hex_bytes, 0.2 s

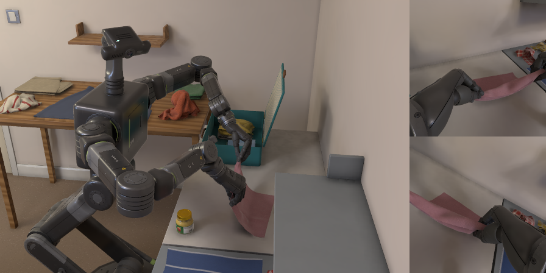R 89 831 1241, -4 97 25, 99 8 -13, 0, tips 14 44 124, 23 49 125, 4 49 125, -13 47 122, -28 49 110. L 124 803 1457, -16 82 -55, -98 -6 20, 0, tips 10 -49 124, 22 -50 126, 3 -55 129, -12 -47 122, -27 -49 109. Base. Camera 951, 0 44 90, 100 0 0

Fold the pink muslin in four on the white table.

7E874886288680E80BFF08008008008008008008008008008008008008008008007D98BE85A77A8007FCFFF800800800800800800800800800800800800800800800800800800
